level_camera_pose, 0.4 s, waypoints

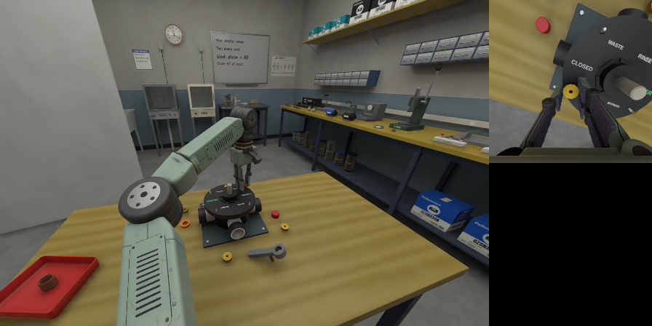R -3 352 566, 0 100 0, -79 0 -61, 24. Base. Camera 468, 0 43 90, 100 0 0
R499588391500600500421500439024 B500500500

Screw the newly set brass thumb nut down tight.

R499588391500600500400500509019
